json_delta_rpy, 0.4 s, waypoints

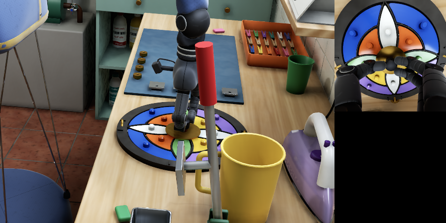R 728 -397 876, 0 0 -100, 3 100 0, 18, tips 0 -21 158, 15 19 159, -15 20 160. Base. Camera 870 -1579 1522, -14 88 -46, 98 19 7

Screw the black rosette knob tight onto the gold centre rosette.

{"arm": {"position": {"x": 0.7, "y": 1.0, "z": -0.5}, "rotation": {"roll": -0.4, "pitch": 0.2, "yaw": -46.5}, "grip": 0.02, "thumb": {"thumb_x": 0.0, "thumb_y": 12.4, "thumb_z": -6.4}, "index": {"index_x": 0.0, "index_y": -8.8, "index_z": -4.6}, "middle": {"middle_x": 0.0, "middle_y": -10.0, "middle_z": -4.7}}, "base": {"forward": 0.1, "left": 0.0, "turn_left": 0.0}}
